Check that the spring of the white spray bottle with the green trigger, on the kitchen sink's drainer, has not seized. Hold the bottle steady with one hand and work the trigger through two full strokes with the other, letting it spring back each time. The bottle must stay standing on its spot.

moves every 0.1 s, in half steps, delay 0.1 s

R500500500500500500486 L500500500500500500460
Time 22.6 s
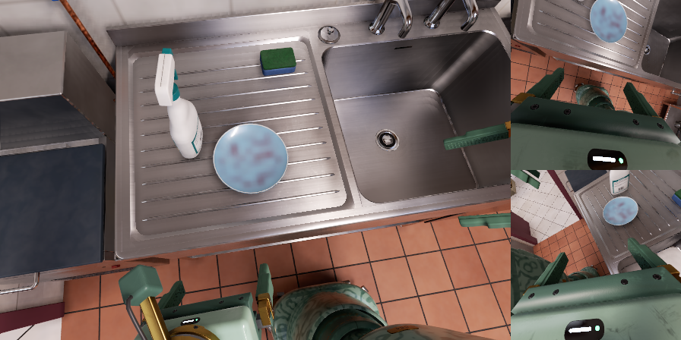C571 R573602281424565502509508599110e667616281 L492608245510588546596478520110e446609186

R488506505 L491500511503504500500
R469518514501504501500 L476498530508512500500
R445532525504506504500 L457498551513518502500
R429542534502508506500 L444500566515524502500
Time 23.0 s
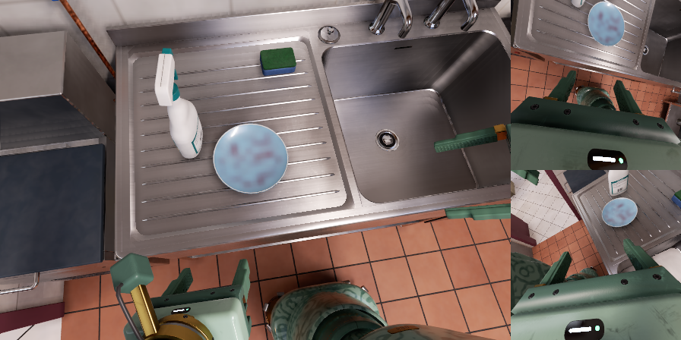C571 R569605283423564504511507599096e665617281 L488608249513587548597478514070e447611185

R420548539502508506500 L439502576518528502500
R418550541505508506500 L437500580521528503500
R420550539505508506500 L439500581522528504500
R418550538504510507500 L440500580522528504500e502506520
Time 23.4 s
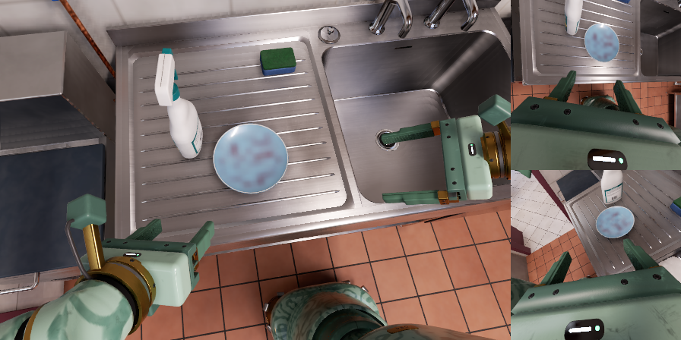C571 R552615290422561509515505599096e655623282 L476608265522580556597479492070e448615186

R418550538504510507500e437538489 L443502580521528503500
R418550541505510506500e434536486 L443502583521528503500
R418548541505508506500 L443504583524528503500
R418548538505508506500 L447504582524528503500e504500553
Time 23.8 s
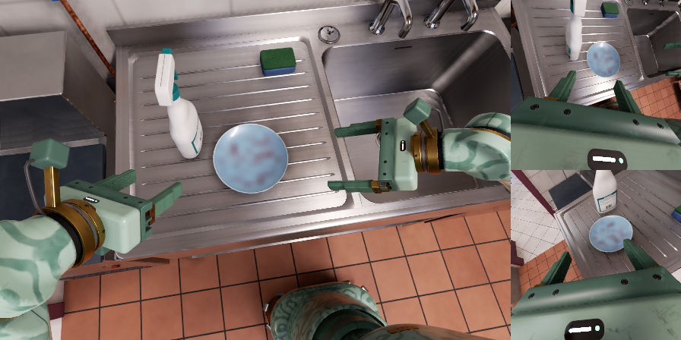C571 R537624297420558515520504598096e642630280 L465609280532573560594482472070e447614191

R418548538504510507500 L453506585521528503500e510506571
R420550539504510507500 L455508588521528503500
R420550539504510507500 L462516590521528503500
R417550536505510506500e430504479 L471522590521528503500
